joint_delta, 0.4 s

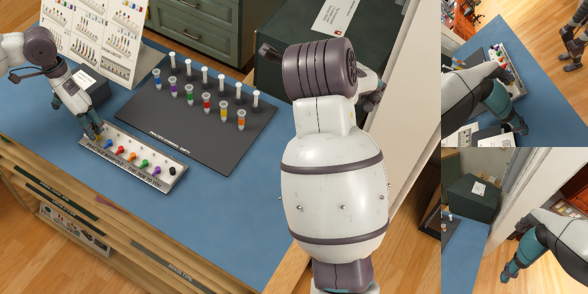R joints 114 31 -47 91 57 -109 42, 791 -155 492, 0 0 -100, 100 0 0, 119, tips 21 -14 152, 30 130 154, 6 130 155. L joints 134 90 -117 111 106 -70 -56, 518 509 84, -7 25 -97, -29 92 26, 119, tips 21 13 152, 34 -130 154, 9 -128 154. Torso joints 471. Base. Camera 285 -440 1189, 36 44 -82, 76 -65 -2

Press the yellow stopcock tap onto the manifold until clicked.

R502496497493498501498500t500500500m500500500 L474487489483497520482500t500500501i500500500m500496500 B500500500
